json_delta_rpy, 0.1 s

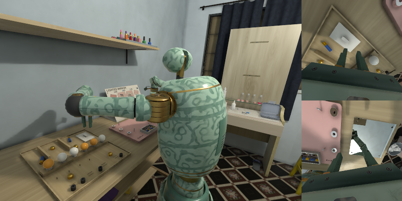R 460 -308 144, 0 -1 -100, 34 -94 1, 61. L 594 241 104, -2 -1 -100, -88 -47 2, 28. Base. Camera -171 701 500, 53 -81 -26, -83 -56 5

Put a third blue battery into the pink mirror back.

{"left": {"position": {"x": 9.8, "y": 12.7, "z": 0.1}, "rotation": {"roll": -0.2, "pitch": -0.4, "yaw": 8.3}}}
